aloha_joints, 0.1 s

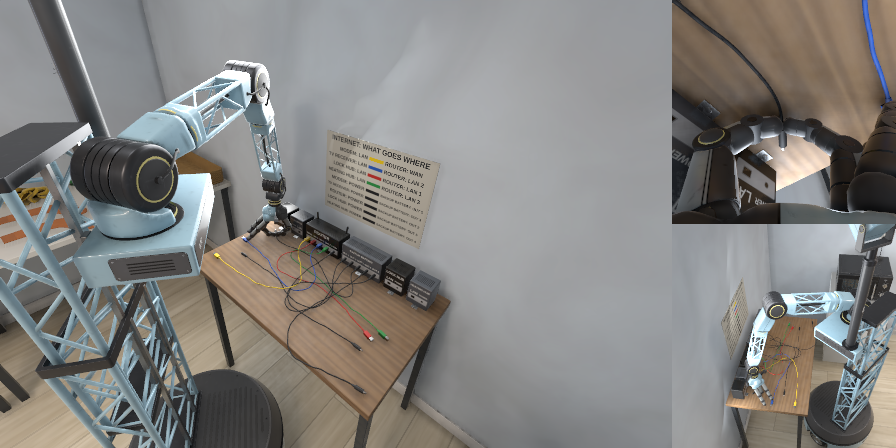R joints -61 73 2 91 -2 18 -113, 356 586 7, -3 -1 -100, -100 6 3, 0, tips 0 -14 158, 30 124 158, 0 9 160, -30 123 158. Torso joints 769. Base. Camera 323 -640 881, 22 81 -55, 97 -23 5
[-1.060, 1.273, 0.040, 1.582, -0.037, 0.309, -1.970, 0.00, 0.000, -0.014, 0.158, 0.030, 0.124, 0.158, 0.000, 0.009, 0.160, -0.030, 0.123, 0.158, 0.769, 0.000, 0.000, 0.000]

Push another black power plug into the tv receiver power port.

[-1.060, 1.273, 0.040, 1.582, -0.037, 0.308, -1.969, 0.00, 0.000, -0.012, 0.156, 0.030, 0.116, 0.164, 0.000, 0.004, 0.158, -0.030, 0.116, 0.164, 0.769, 0.000, 0.000, 0.000]
